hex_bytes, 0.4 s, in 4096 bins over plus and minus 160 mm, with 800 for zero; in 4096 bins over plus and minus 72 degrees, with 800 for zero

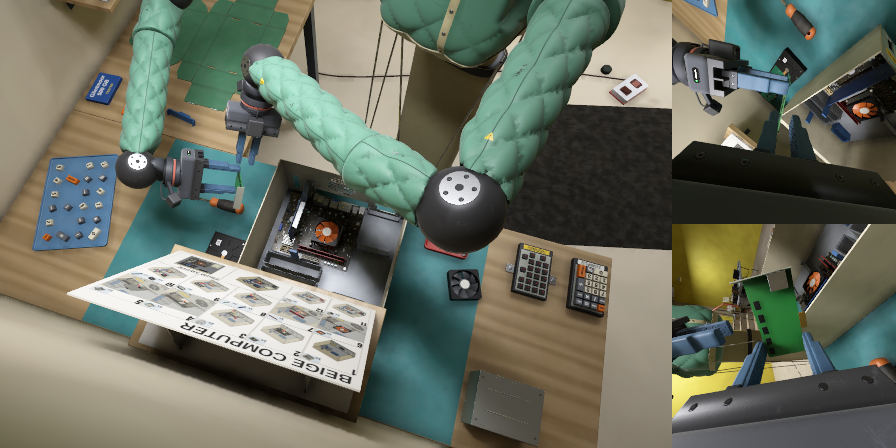R -258 906 467, 91 41 9, -31 79 -53, 51. L -213 832 482, -31 80 -51, 92 39 6, 17. Base. Camera 1138, -1 93 36, 100 1 0

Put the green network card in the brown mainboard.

82D7E680780D80A80BA0E8067F77FD7F87FA7F6D8B800800800
